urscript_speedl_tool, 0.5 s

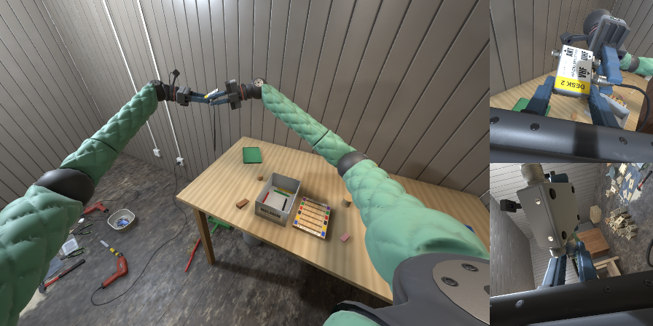R -143 237 768, -97 20 -14, 20 98 3, 17. L -180 246 821, 97 20 14, 14 0 -99, 50. Camera 687, 0 60 80, 100 0 0

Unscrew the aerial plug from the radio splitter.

speedl(in_tool([0.000, -0.005, 0.001, -0.74, 0.00, 0.00]), a=5) # right
rq_move(255) # right
speedl(in_tool([0.021, -0.002, -0.010, 0.00, -0.74, 0.01]), a=5) # left
rq_move(163) # left
